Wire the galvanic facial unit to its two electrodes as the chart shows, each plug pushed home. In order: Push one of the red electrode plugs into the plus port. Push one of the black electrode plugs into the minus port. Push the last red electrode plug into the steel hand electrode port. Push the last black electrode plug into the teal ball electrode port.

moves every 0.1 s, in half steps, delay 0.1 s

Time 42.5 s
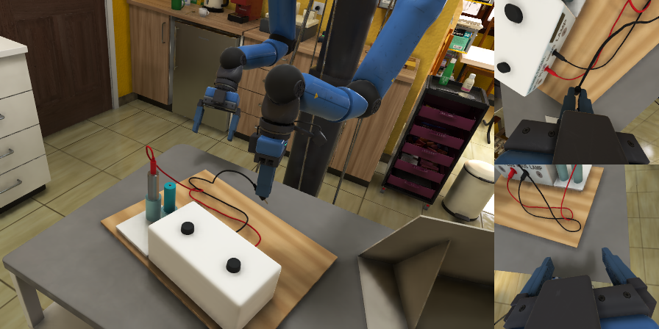C533 R491622470485578439403500523094e543575574 L522611398496598481527519594010e583575459

L434472504510486535500
L434472502508486534500
L435472500509486532500
L433474500509486532500
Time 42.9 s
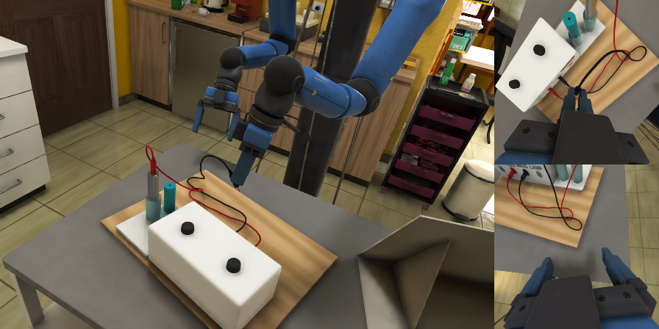C533 R491622470485578439403500523094e543575574 L507605398473595487512517598010e580573456

L432476497508486534500
L432478495508486534500
L432484491511486533500
L433490487511486533500
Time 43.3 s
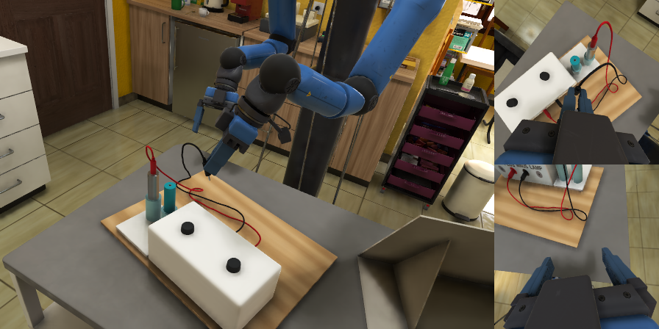C533 R491622470485578439403500523094e543575574 L492600398452587489498511599010e578571454

L440498483507486532500
L451506482506488527500
L467510485504492520500
L482510490502494513500
